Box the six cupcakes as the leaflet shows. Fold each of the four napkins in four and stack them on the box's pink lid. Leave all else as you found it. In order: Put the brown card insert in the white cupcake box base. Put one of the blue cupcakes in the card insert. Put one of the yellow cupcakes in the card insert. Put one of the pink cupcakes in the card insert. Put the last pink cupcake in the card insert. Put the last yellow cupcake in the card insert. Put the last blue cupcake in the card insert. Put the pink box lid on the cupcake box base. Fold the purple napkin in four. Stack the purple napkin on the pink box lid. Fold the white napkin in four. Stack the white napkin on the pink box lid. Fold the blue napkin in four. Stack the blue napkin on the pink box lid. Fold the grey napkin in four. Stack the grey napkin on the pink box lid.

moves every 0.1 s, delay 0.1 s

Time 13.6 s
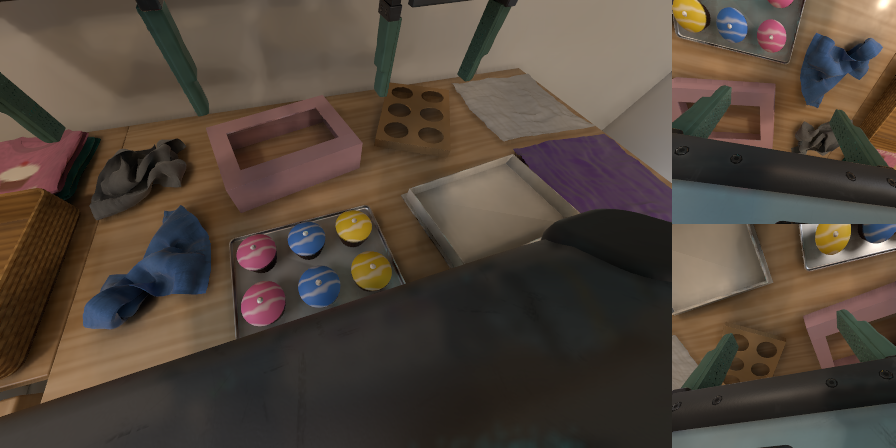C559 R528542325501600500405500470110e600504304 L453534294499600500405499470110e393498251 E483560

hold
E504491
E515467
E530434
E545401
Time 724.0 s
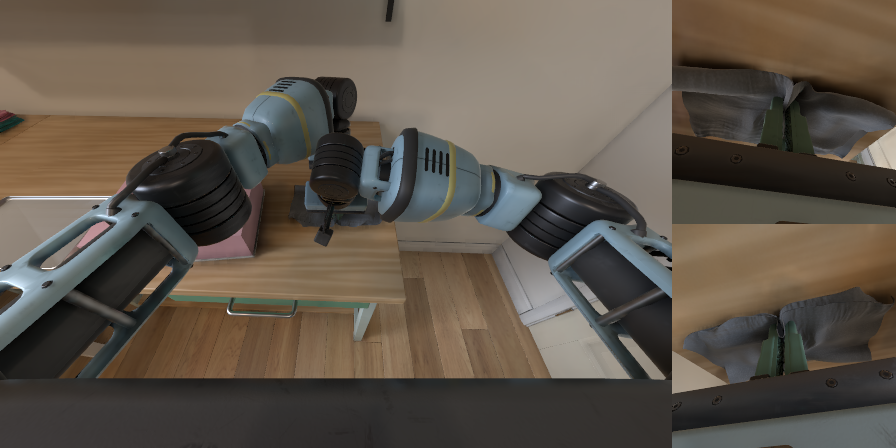C552 R500603334500593538400499501006e575559297 L498602350500597476600500499005e459547297 E500552

R500503500500500500495
hold
hold
R500504500
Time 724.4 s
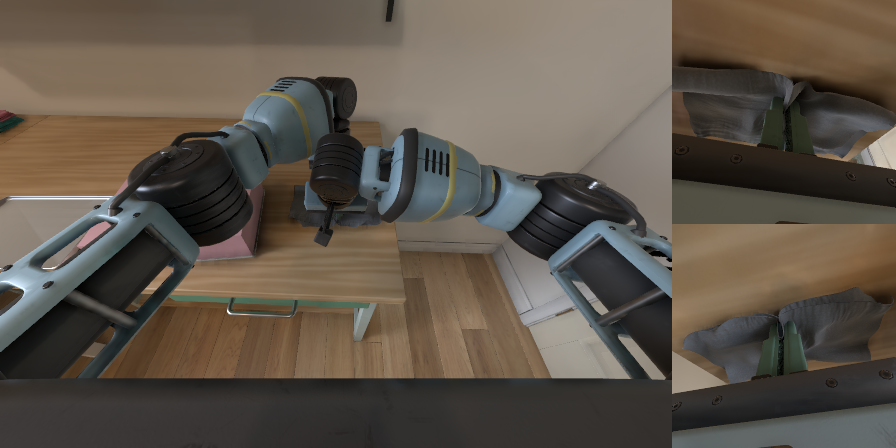C552 R499603334500592538400499501003e575559297 L498602350500597476600500499005e459547297 E500552

hold
L499504500
hold
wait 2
L500503501
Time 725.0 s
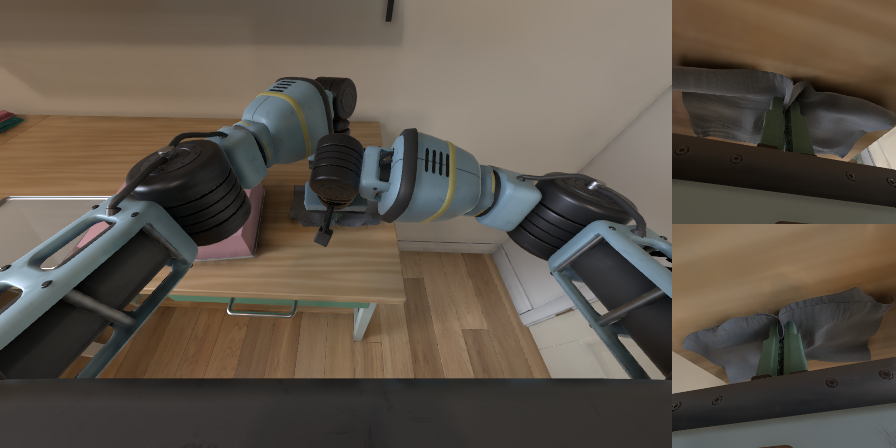C552 R499603334500592538400499501003e575559297 L498602350500597477600500499005e459547297 E500552

R500503500
hold
L499503500499500500495
hold
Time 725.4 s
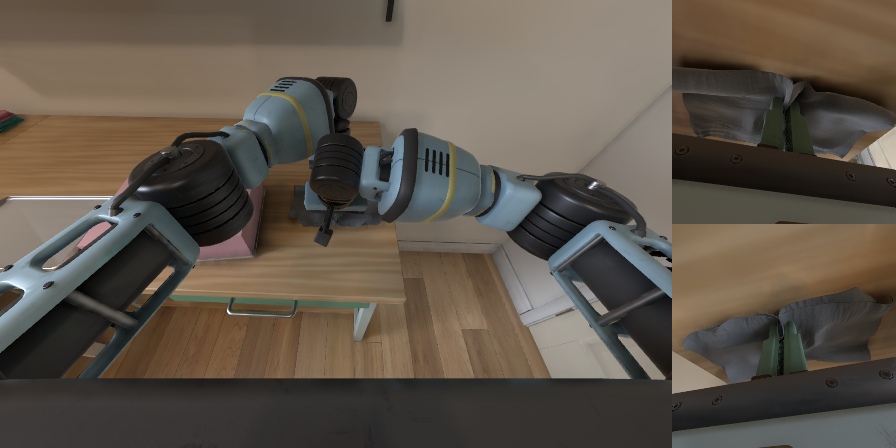C552 R499603334500592538400499501003e575559297 L498602350500597476600500499002e460547297 E500552

R500504500
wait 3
R500503500
R500501500 L499501501
R500498500 L499498501
R500495500 L500495500
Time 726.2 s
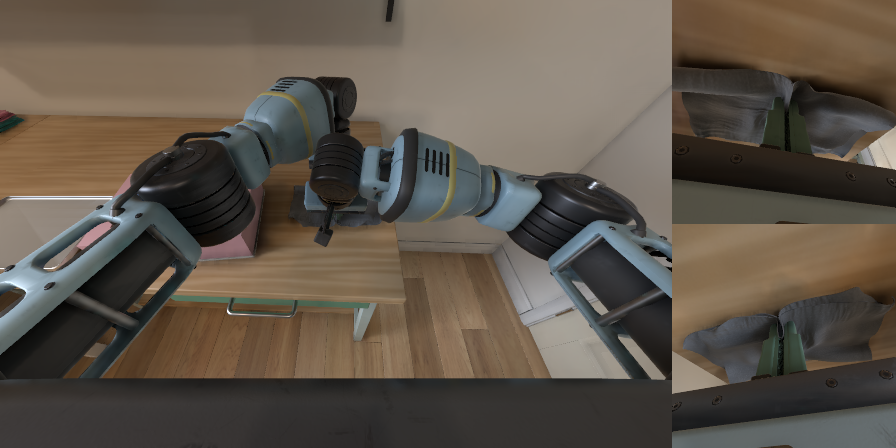C552 R499603333500593538400499501003e575559297 L498602350500597476600500499002e461547296 E500552

R500492500 L500492500
R500490500 L500490500
R500490500 L500490500
R500490500 L500490500
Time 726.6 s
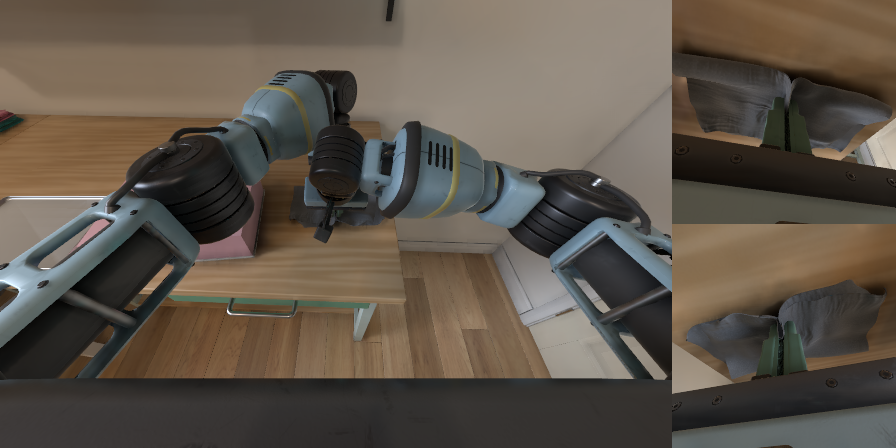C552 R500599333500593538400499501003e575557297 L498598350500597476600500499002e460545297 E500552

R500490500 L500490500
R500491500 L500490500
R500491500 L500491500
R500490500 L500491500
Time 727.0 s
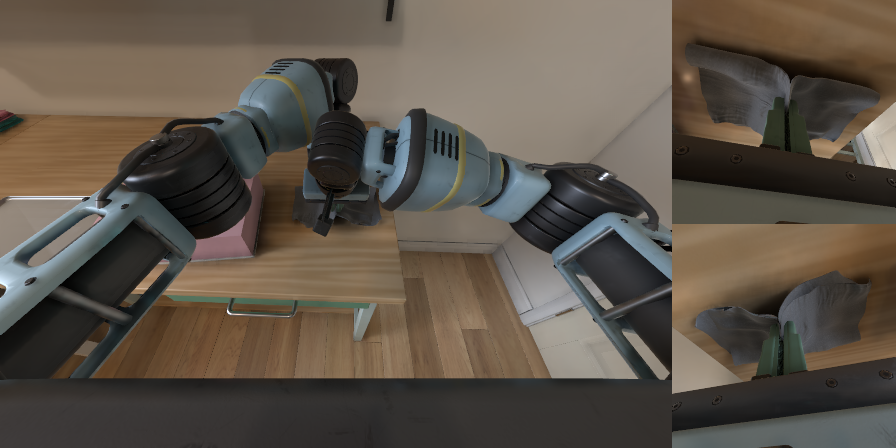C552 R500595333500593538400499501003e574555298 L498594350500597476600500499002e460543297 E500552

R500491500 L500492500
R500493500 L500493500
R500495500 L500495500
R500497500 L500497500
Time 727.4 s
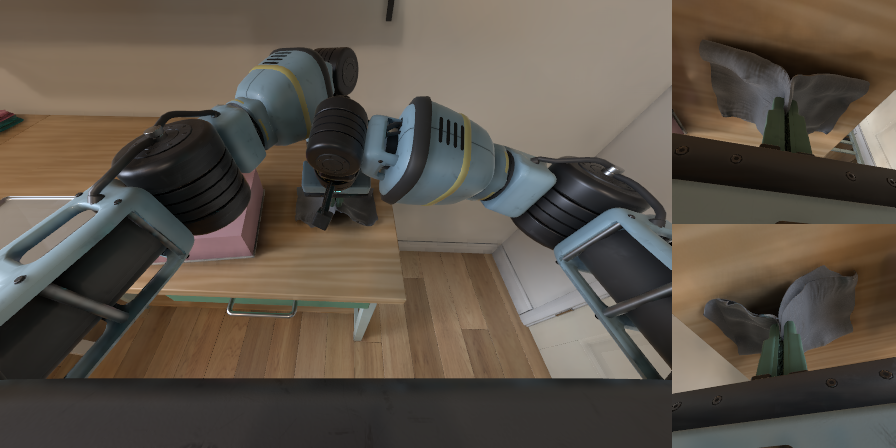C552 R500591333500593538400499501003e574554298 L498590350500597476600500499002e460541297 E500552

L500499500
hold
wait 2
R500498500 L500498500
R499495499 L501495499
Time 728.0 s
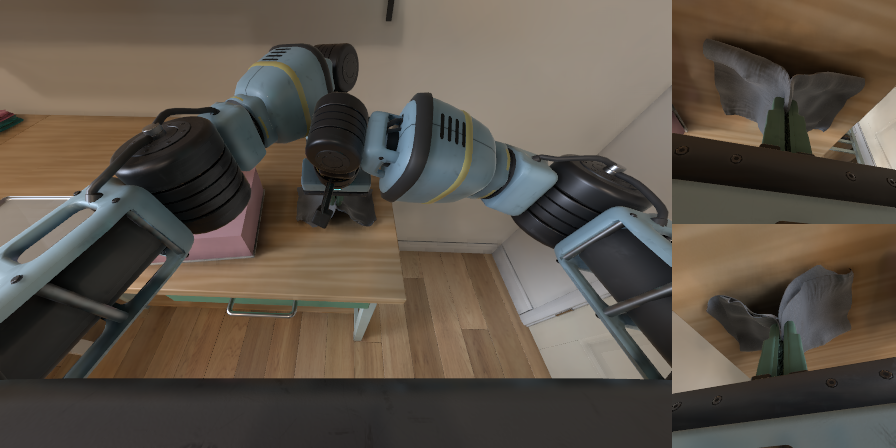C552 R500591333500593538400499501003e574553298 L498590350500597476600500499002e460541296 E500552

R499489498500499499500 L501490498
R499485498 L500486498500499500500
R499481497 L500482497
R499480497499499500500e500487501 L500480496500499500500
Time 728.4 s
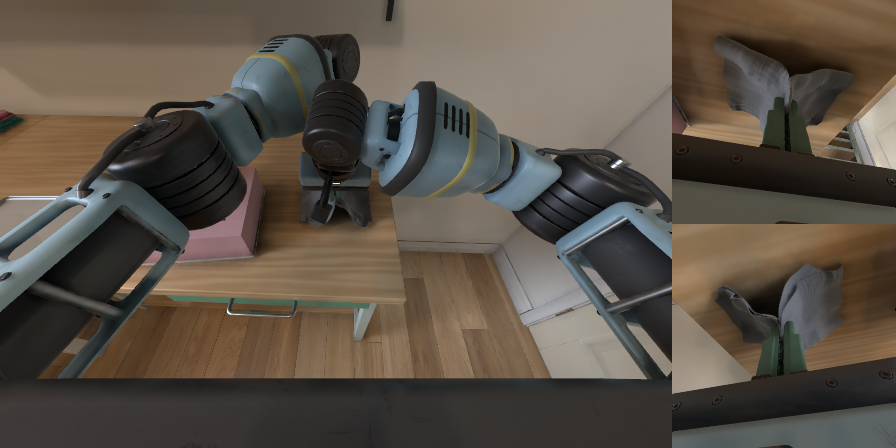C552 R499585333500593538400500501003e573550299 L498585349500597476600500500002e459538297 E500552

R500479497499498500500e501485501 L500480496
R500479497500497499500e501480501 L498480496500498500500
R500479496500493499500e504476500 L497481496500494500500
R500479496499489500500e506480499 L497481496499490499500
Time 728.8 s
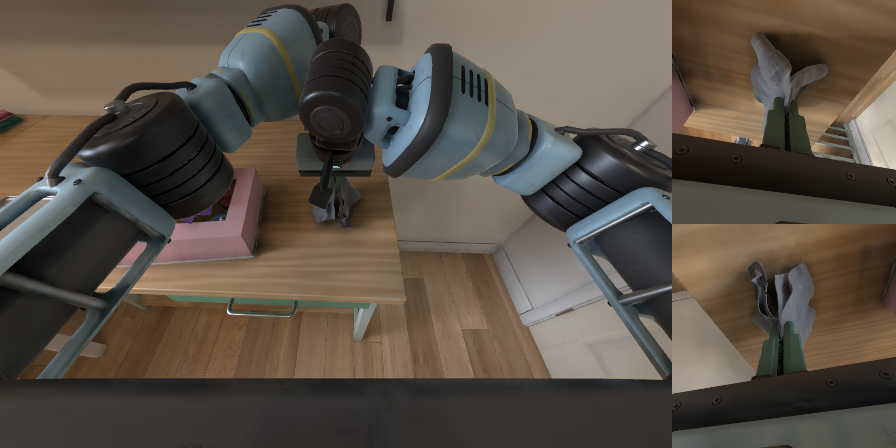C552 R499576331500593537400501497003e574541299 L498576347500597476600500503002e454535298 E500552

R501481497498487500500 L496481496498488499500
R501481498498487499500 L496483497498488500500
R501480498499487499500 L495483497499488500500
R501481498499487499500 L494483496499489499500e483492502
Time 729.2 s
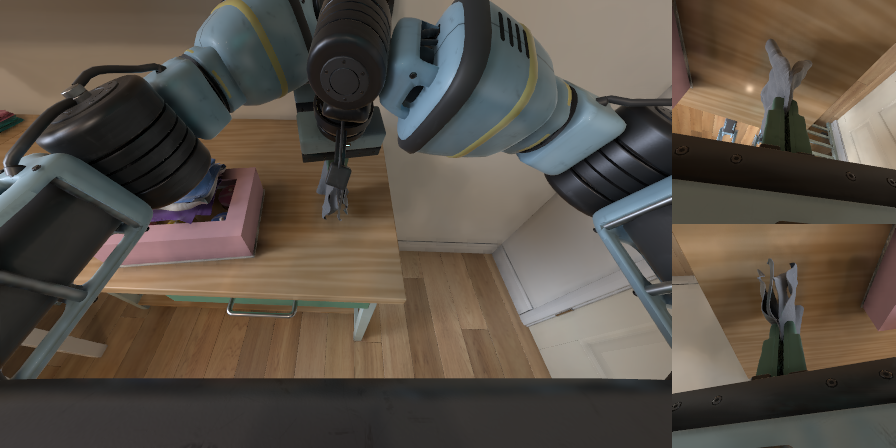C552 R499567330493594534403501478003e576537298 L496568346506597475598499520002e449532298 E500552

R501483499499487500500 L494484496499490499500e485490502
R502485500499487500500 L495486497499490500500e487489500
R502487501499487500500 L497488498499489500500
R501489502499487499500 L497489498499489500500
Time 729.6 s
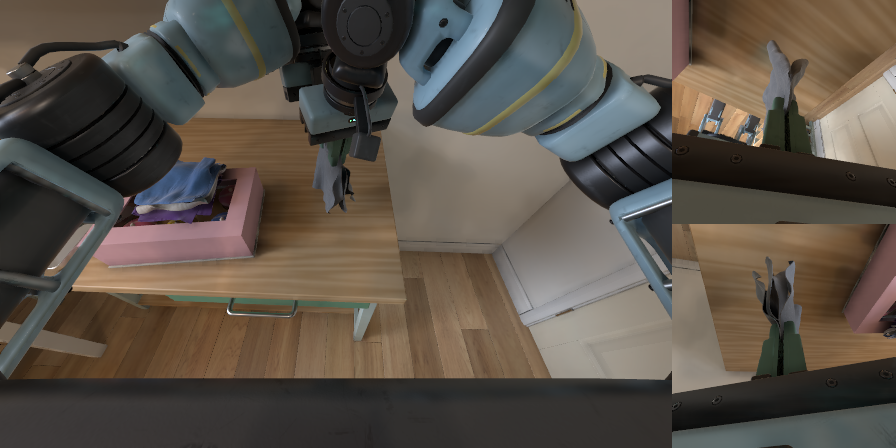C552 R500560330487594531409501459003e578534298 L494561344510596475593499536002e443528299 E500552

R500489502500487499500 L496490498499488499500
R501488502500487500500 L495490498499488499500
R501488502499487500500 L496490498499488500500
R501489502499487500500 L497489498499488500500
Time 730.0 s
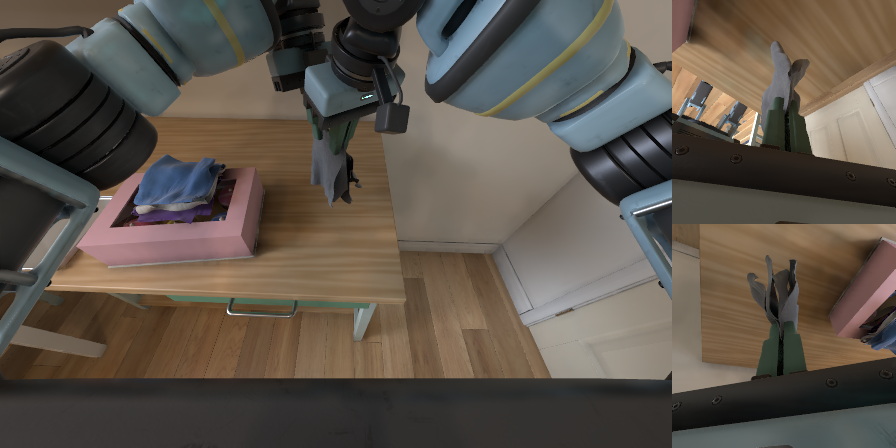C552 R500555331482595527419501441003e579533298 L492557343516596476585499552002e437527299 E500552

R501490503500487500500 L496489499499488500500
R501490503500487500500 L495490499499488500500
R501489504499487500500 L496490498499488500500
R501489504499487499500 L496490499499488500500
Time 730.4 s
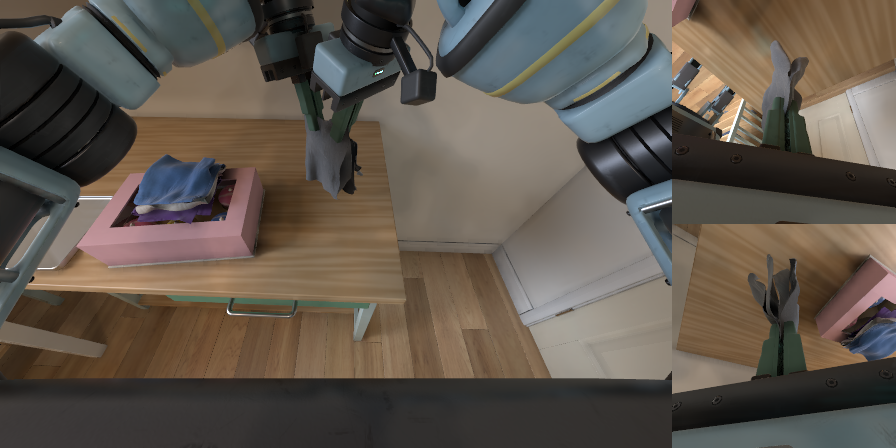C552 R501550332477595522432500426003e579531297 L491552342520596478574499567002e433526298 E500552

R501490504500487499500 L497489499500488500500e488493497
R501490504500487500500 L496489499500488500500
R501490505500487500500 L496489499499488500500
R500491505500488500500 L497491499499487500500
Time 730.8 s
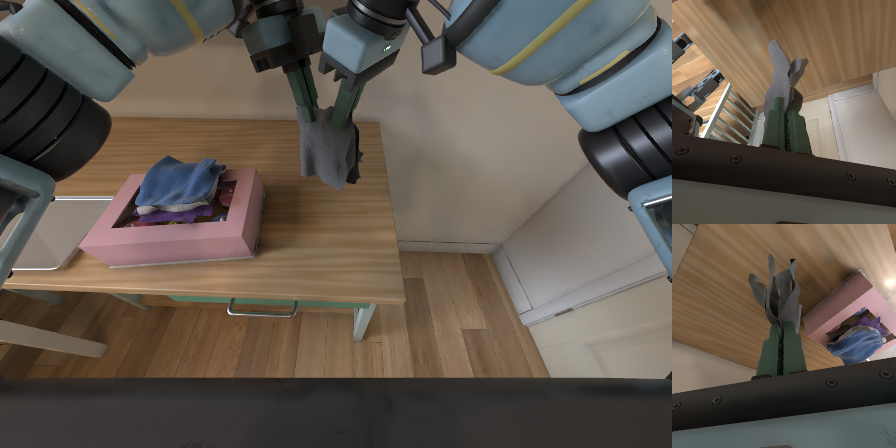C552 R501546334474595516448500414003e577530298 L489548342524595482560500580002e428524298 E500552

R500491506500489500500 L497490499500487500500
R500491505501489500500 L498490499500487500500
R500491505501489500500 L498490500500487500500
R501492505500489500500 L498490500500487500500
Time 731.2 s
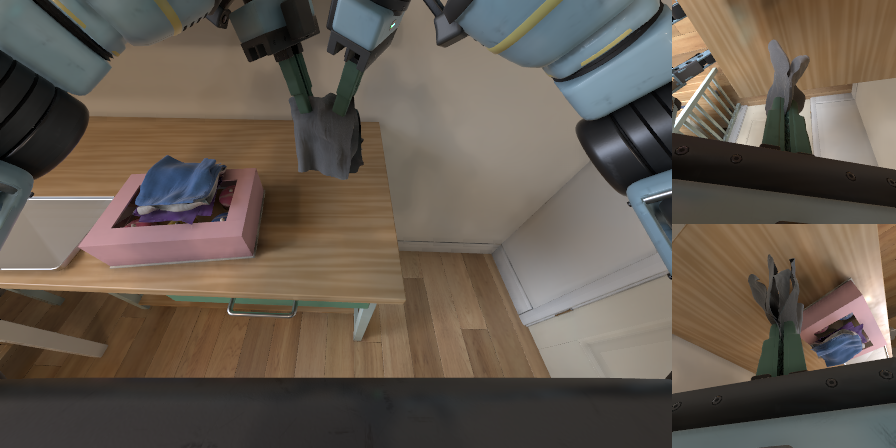C552 R501542336471595511464500407003e575528298 L488544342527595487543500590002e424522297 E500552

R501493506500489500500 L498491500499487500500
R500492506500489500500 L498491500499487500500
R500492506500489500500 L498490500500487500500
R500492506500490500500 L498490500501487500500e492492496
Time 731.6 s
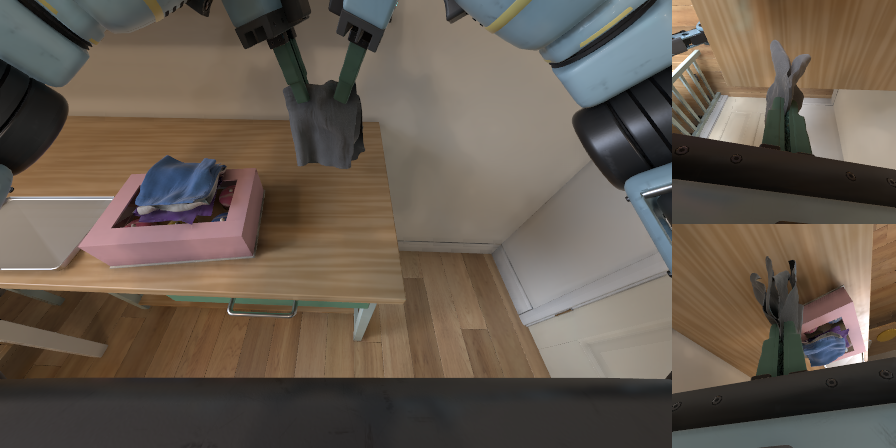C552 R501539339470595506480500402003e572526298 L487540342530595492524500597002e422520296 E500552

R500492505500490500500e492490499 L498490500500487500500e493490495
R500492505501489500500e493487497 L498490500500487500500e495492497
R500493505501490500500e495487497 L499490500500489500500
R500494504500492500500e493489498 L499493500500490500500
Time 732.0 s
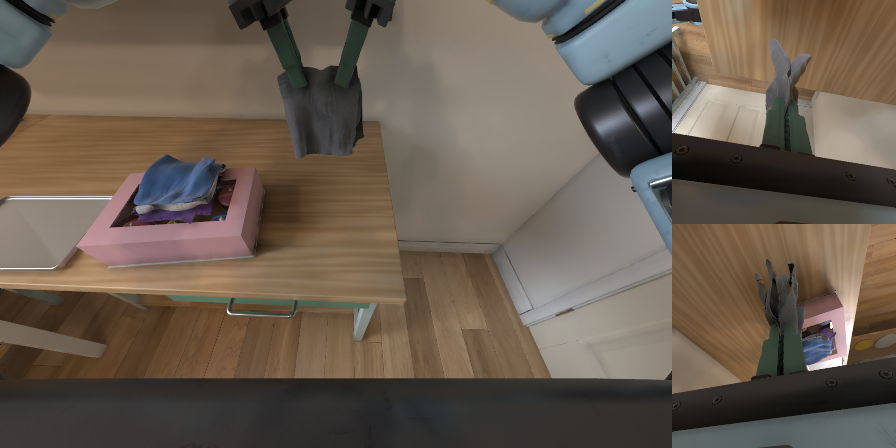C552 R502534341469595501496500400003e568520297 L486535341531595499505499600002e419516294 E500552

R500496503500495500500 L499495500500493500500
R500498502500497500500 L499498500500496500500
R501499502500498500500
hold
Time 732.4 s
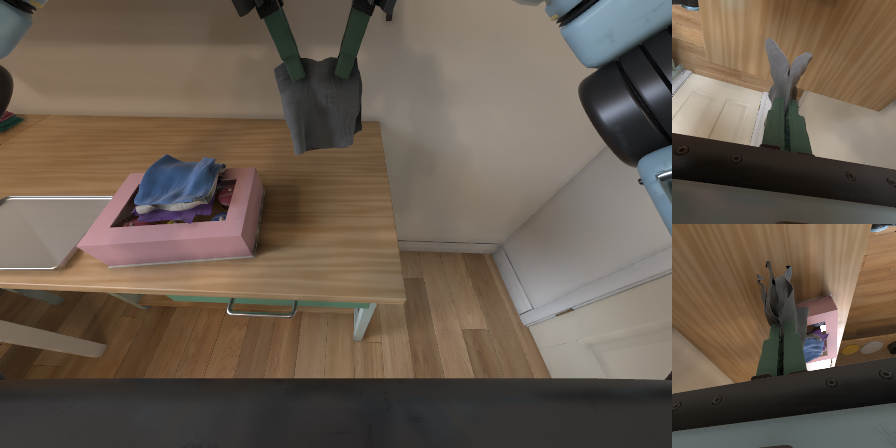C552 R502533342469595499504500400003e567519296 L486533341531595502496499600002e419515294 E500552

R500500500
hold
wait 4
B500502500
B500506500
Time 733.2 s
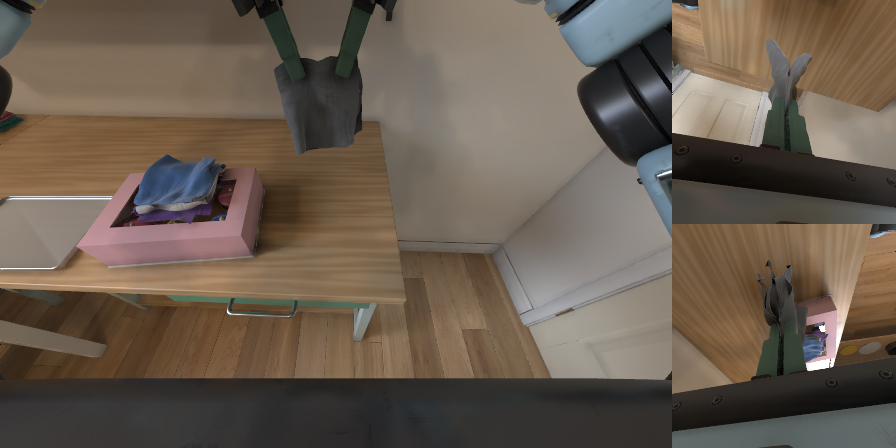C552 R502533343469595499504500400003e566519296 L486533341531595502496499600002e418515294 E500552

B500511500
B500515500
B500519500
L499499500 B500522500
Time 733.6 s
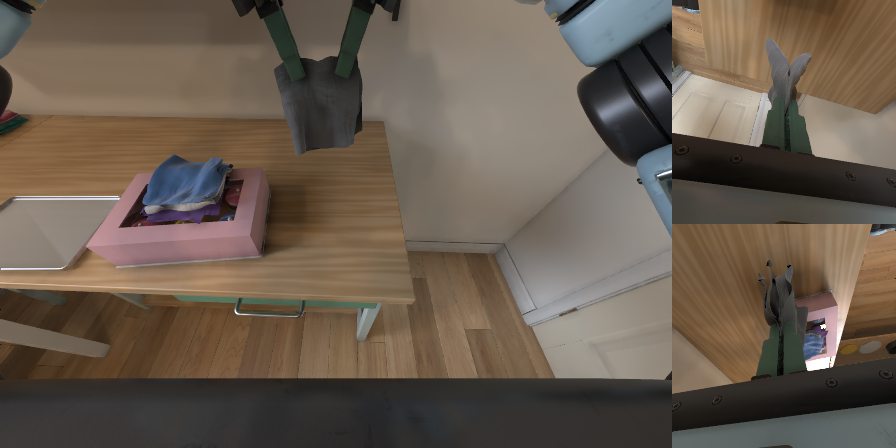C552 R502533343469595499504500400003e566519296 L486533341531595502496499600002e418515294 E500552

B500526500
B500529500
B500531500
B500533500
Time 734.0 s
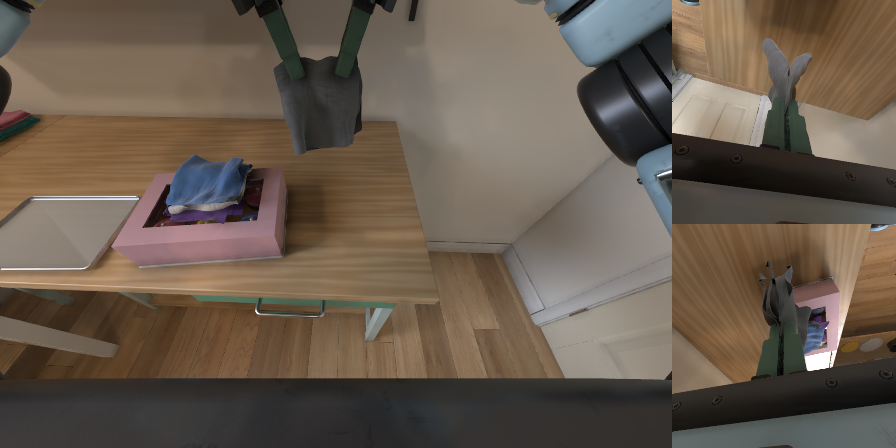C552 R502533343469595499504500400003e567519296 L486533341531595502496499600002e419515294 E500552

B500535500
B500537500
B500538500
B500538500
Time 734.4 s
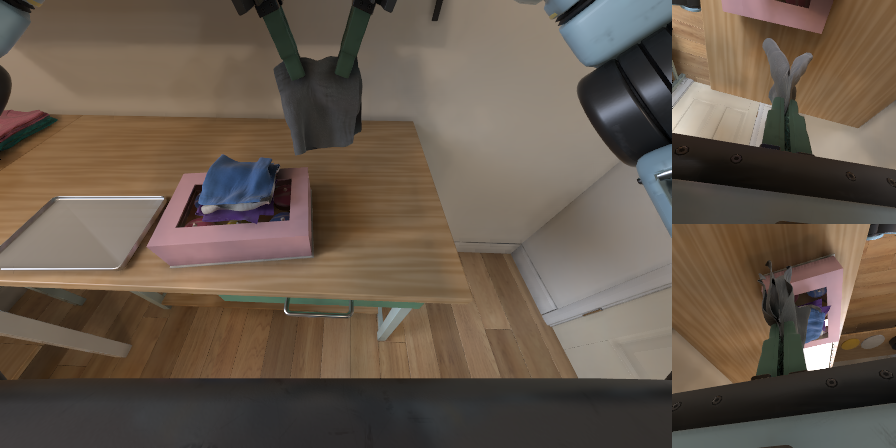C552 R502533343469595499504500400003e567519296 L486533341531595502496499600002e419515294 E500552

B500537500
B500536500
B500535500
B500533501
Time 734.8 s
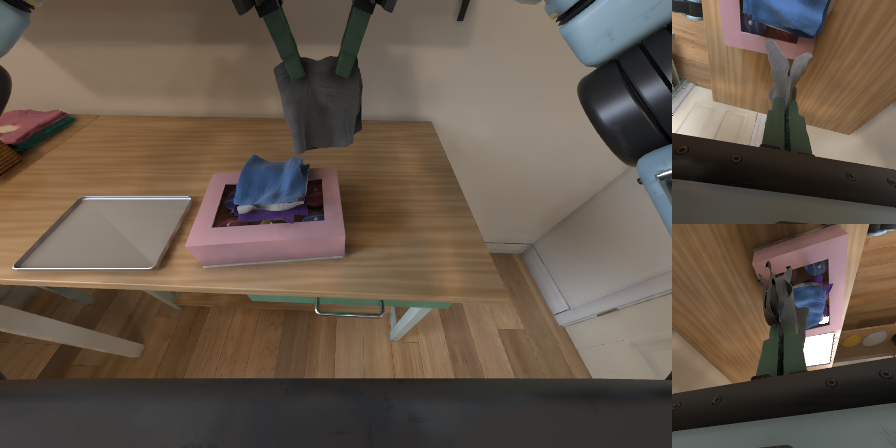C552 R502533343469595499504500400003e567519296 L486533341531595502496499600002e419515294 E500552

B500531501
B500529500
B500525499
B500522500
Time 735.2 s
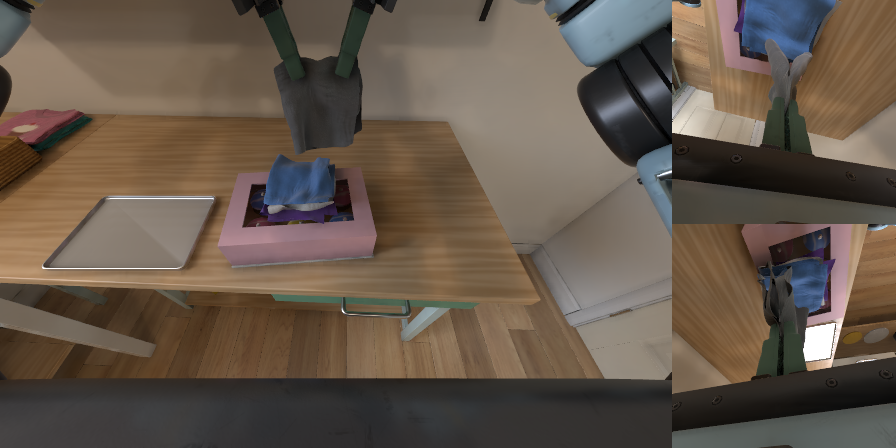C552 R502533343469595499504500400003e567519296 L486533341531595502496499600002e419515294 E500552

B500518500
B500514500
B500510500
B500506500
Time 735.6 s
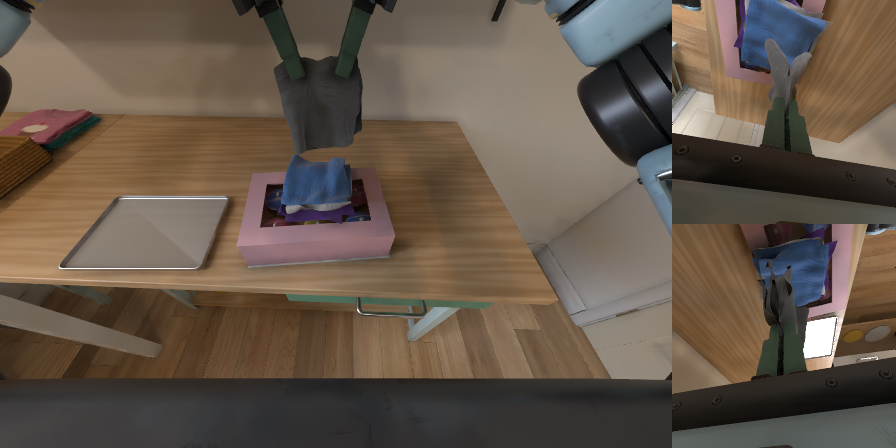C552 R502533343469595499504500400003e567519296 L486533341531595502496499600002e419515294 E500552

hold
hold
R501500501501500500500 L501500501501500500500
R500501501502500500500 L500501502502500500500
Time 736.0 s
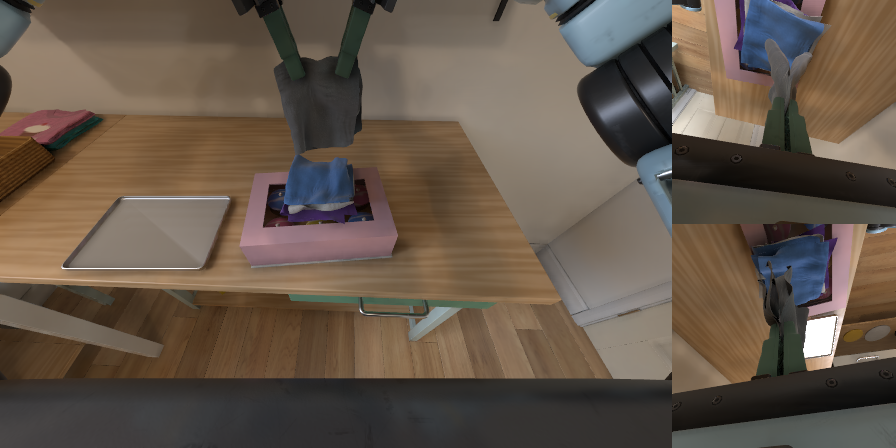C552 R502533343469595499504500400003e566519296 L486533341531595502496499600002e418515294 E500552

R499502502504500500500 L498502503504500500500
R499503504506500500500 L498503504506500500500
R499504505508500500500 L499504505508500500500
R499504506509500500500 L500504506508500500500
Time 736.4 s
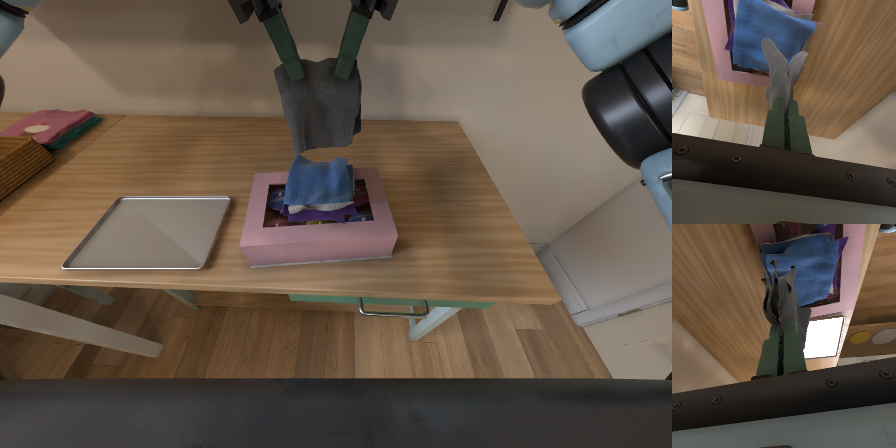C552 R501534344469595507504509400003e569520296 L486534343531595510497490599002e416516293 E500552

R499504506509500500500 L499504507509499500500
R500504506509500500500 L498504507509499500500
R499504506509500500500 L498504506509500500500
R499504506509500500500 L499504506509500500500
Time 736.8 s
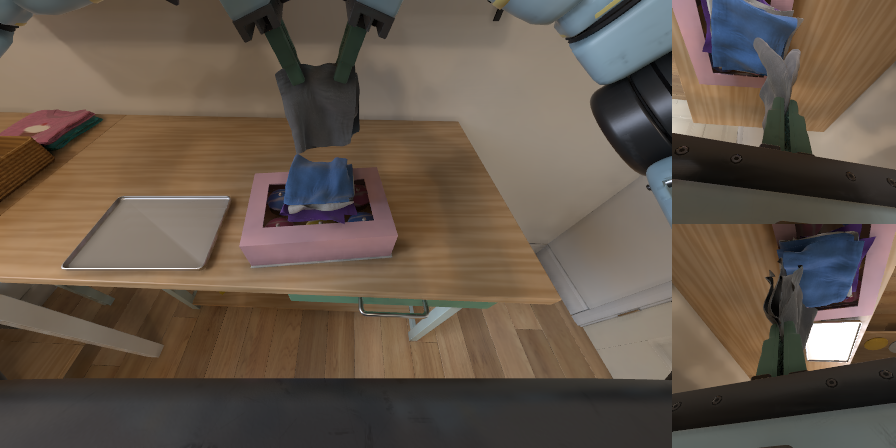C552 R501536347469593520504523403003e573522296 L485536346531592523496477597002e411518293 E500552

R500504506509500500500 L499504506509499500500
R500504506509500501500 L498503507509499500500
R499503506508500501500 L498503507508500500500
R499503506508500500500 L499504506508500500500
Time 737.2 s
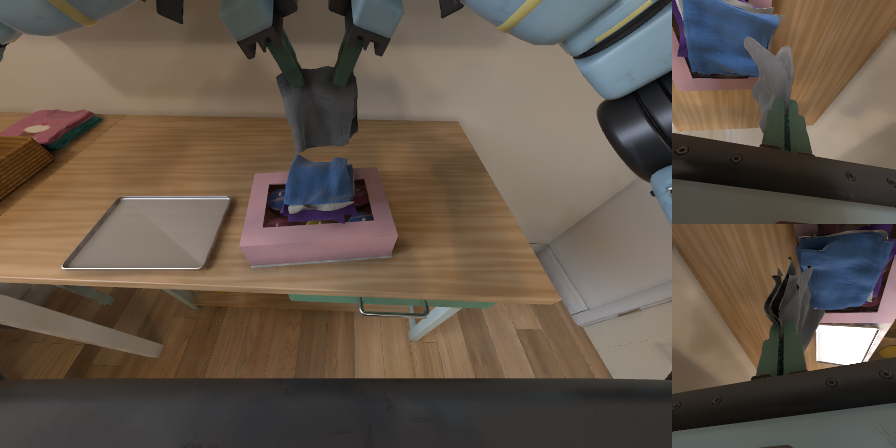C552 R500538350468589532504535407003e577524296 L485538349531589535496465593002e408519292 E500552

R499504506509500499500 L498504506509500500500
R500504505509500500500 L498503506509500501500e492501497
R500503504508500500500 L499502505508500500500e493499497
R500502504507500500500 L500502504507500500500
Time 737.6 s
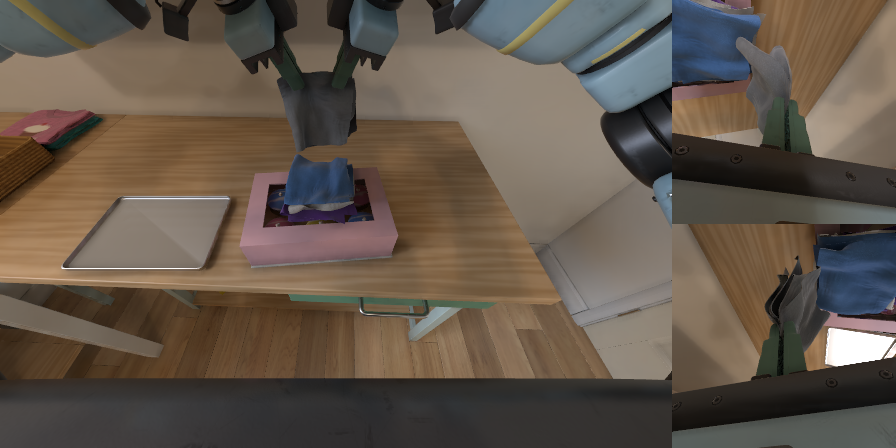C552 R500540352469584544504547412003e580526296 L484539351531583546496453588002e404520291 E500552

R500501503505500500500 L499502503505500500500
R500501502503500500500 L499501503503499500500
L499500502
hold
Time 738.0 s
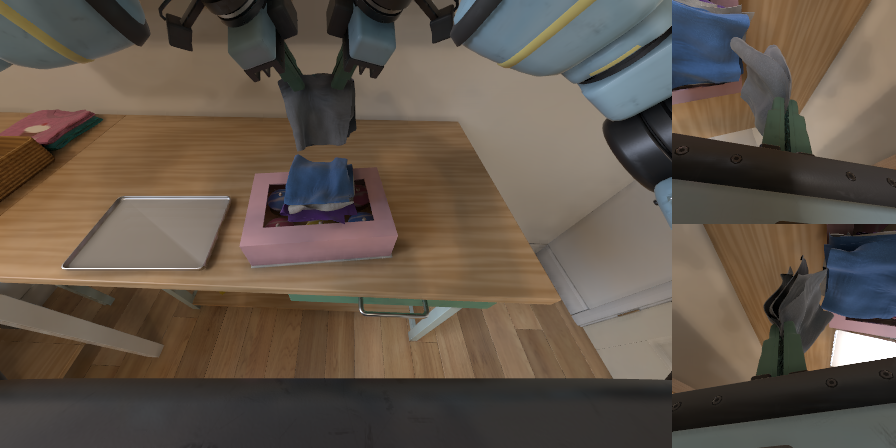C552 R500540353469582548504551414003e581527296 L484540352531581550496449586002e403521290 E500552

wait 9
R500501501
R500502502501500500500 L499501501501500500500
R500503503 L499503503
R500504504502501500500 L499504505502500500500
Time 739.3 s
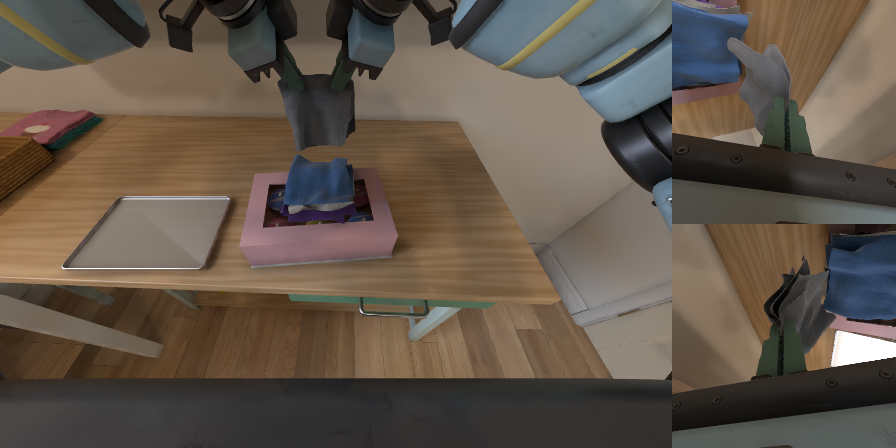C552 R500541353468582548504552415003e581527296 L484541353531580551496448585002e403522290 E500552

R500505505502501500500e503501499 L499504506503500501500
R500506505502500500500e504501499 L498505506
R500506506503500500500 L499505506502500500500
R500506506 L498505506503500500500
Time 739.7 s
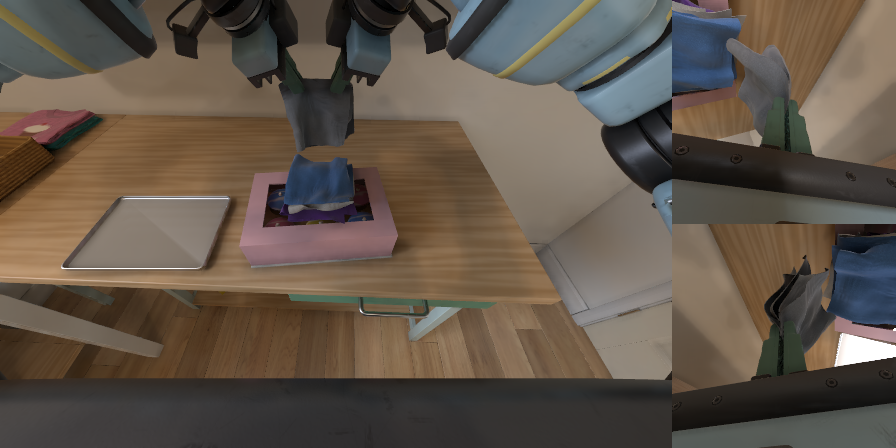C552 R500543356469580552504555417003e581528296 L484543355530579553496445583002e403523291 E500552

R500507505502500500500 L498506504503500500500
R500507504503500500500 L499506503503500500500
R501507502 L499506500503500500500
R501507500502500500500 L499506499
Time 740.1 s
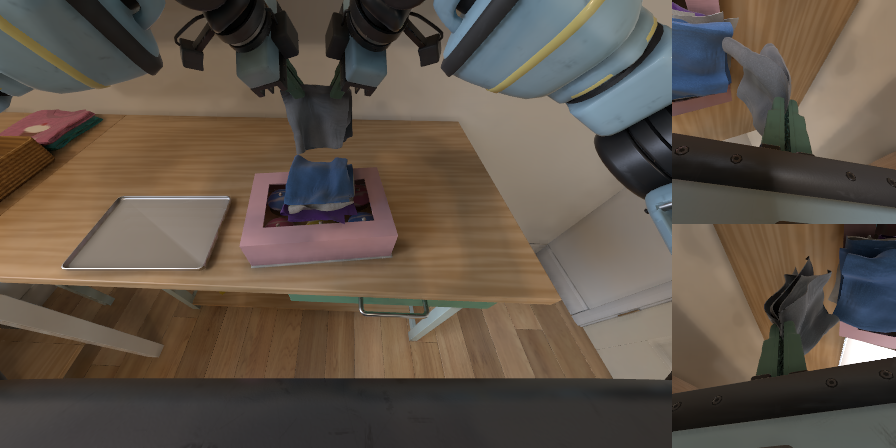C552 R499546357468578554504558419003e582530296 L483545356531576557497441581002e401525291 E500552

R501508498503500500500 L499506497502500500500
R501508497 L499506496502499500500
R501506495501501499500 L499505494
R501504493501501499500 L499503493501500500500
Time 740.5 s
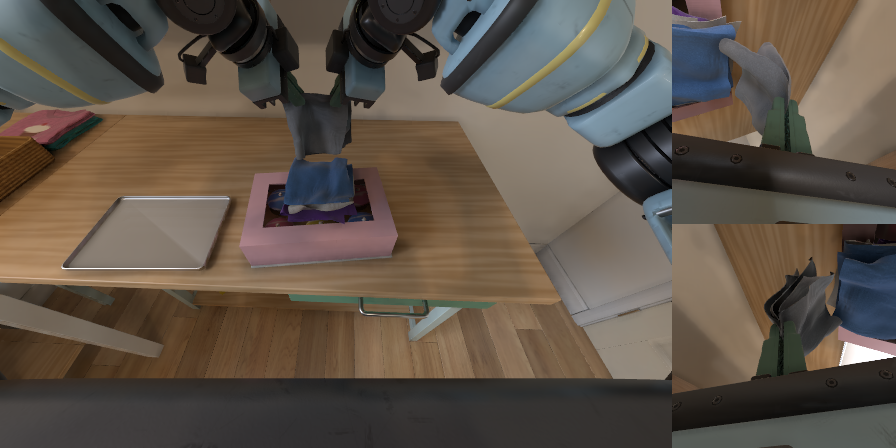C552 R499549356468576556504560420003e584532296 L483548355531575558496440580002e400526290 E500552

R501504492 L499502492
R501503492501500500500 L499502492
R502503493 L499502492501499500500
R502503492 L499502493
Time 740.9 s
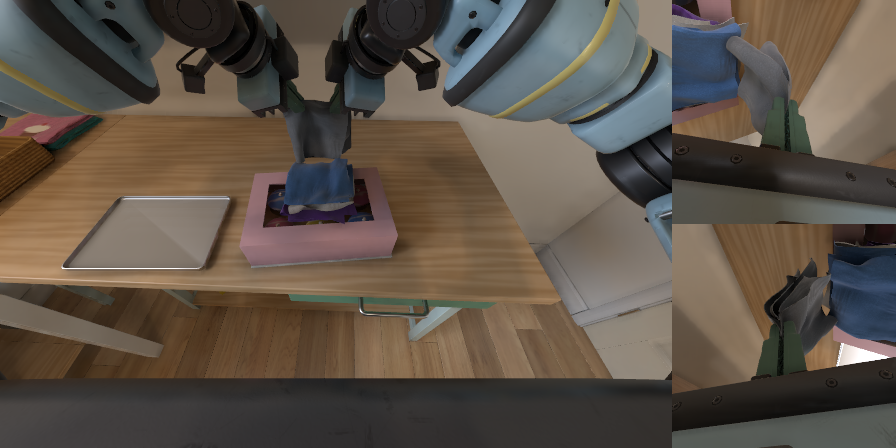C552 R499550353468575557504562421003e585533296 L483549351531574559496439579002e398527289 E500552

R501503492 L499503493501500501500
R501503492501500499500 L499502493
R501503492 L499502492
R501503492 L499502492
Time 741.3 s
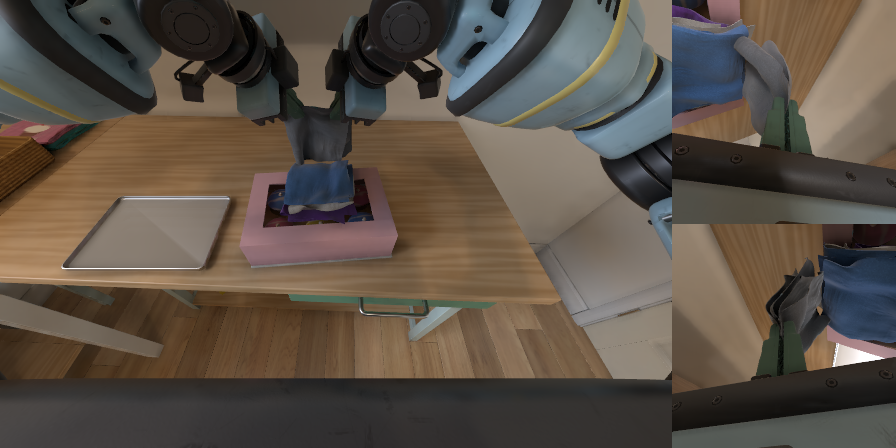C552 R499552349468575558504562422003e587534296 L483550348530574560497438578002e397527289 E500552

R501503493501501500500 L499502493501500500500
R501502495 L499501495
R502502496 L500501496
R502501497
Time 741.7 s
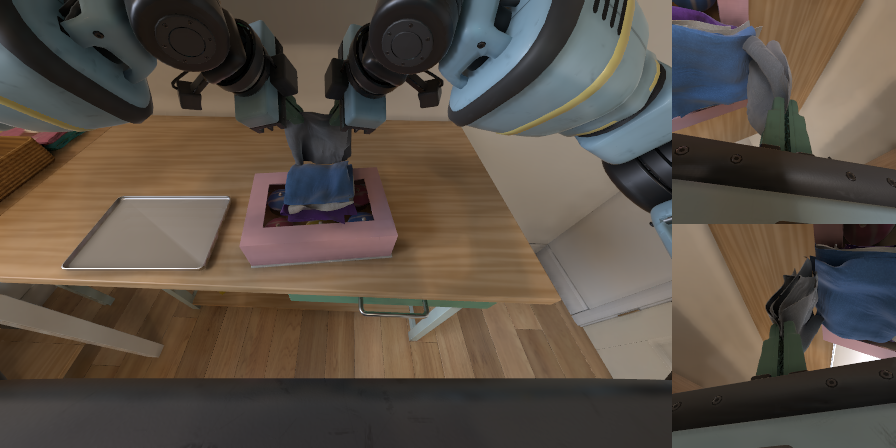C552 R499553347469574559503563423003e588534295 L483551346531574560497437578002e396528288 E500552

L499500499
hold
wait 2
R501500499 L499499499
R501500498 L500500498501499500500
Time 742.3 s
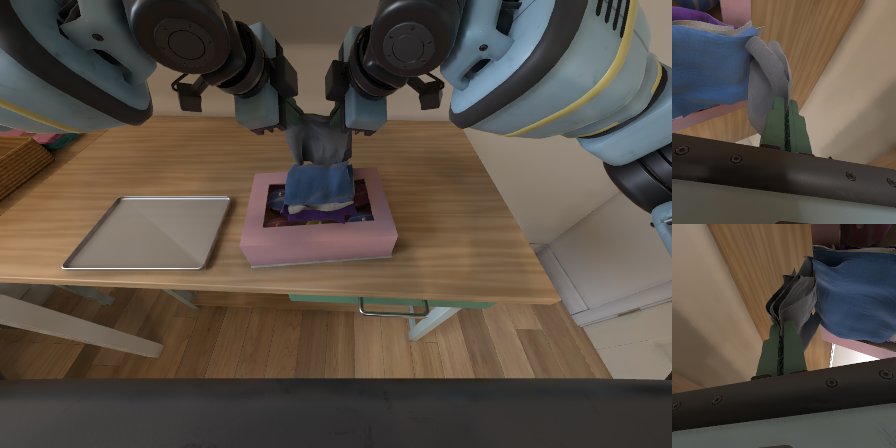C552 R499553346469574559503563422003e588534295 L483552345531574560497437578002e395528288 E500552

R501501496 L500500496
R501501494 L500501494e497498498
R501502493 L500501493e496496497
R501502492e502498499 L500502492
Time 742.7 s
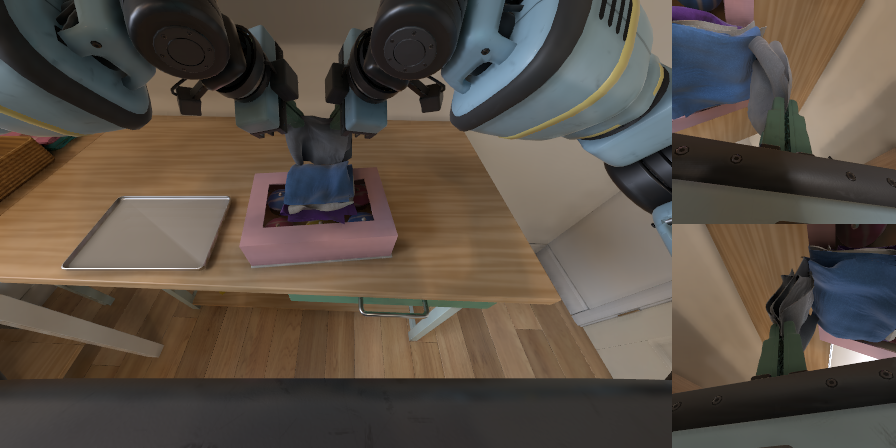C552 R499553344469574559503563422003e589535295 L483552344530573561496437577002e395527288 E500552

R501501491501500499500e502497499 L500502491501499499500
R500501492e503499499 L500501491
R500503492e503499499 L500503492
R500502492e503499499 L500502492
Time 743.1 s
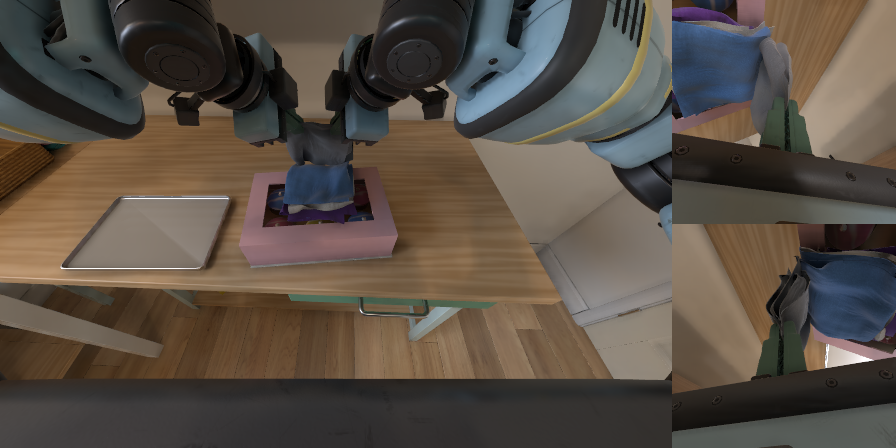C552 R499554341469574560504564423003e590534295 L483553340531572562495436577002e393527287 E500552

R500503492 L500503492
R500503492 L500503492501500500500
R501503492501500500500 L500504492
R501504493 L501505493
